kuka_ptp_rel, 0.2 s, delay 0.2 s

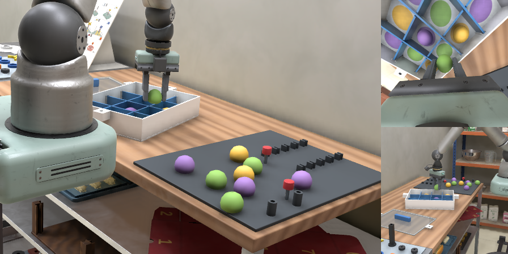R joints -36 42 -8 102 8 37 -40, 492 262 91, 0 -1 -100, 90 -44 0, 39. Torso joints 590. Base. Camera -456 -892 499, 65 69 -31, 74 -66 8

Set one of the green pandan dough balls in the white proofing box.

PTP_REL {A1 -0.01, A2 0.23, A3 0.04, A4 -0.05, A5 0.01, A6 -0.17, A7 0.04}
GRIP(37.8)
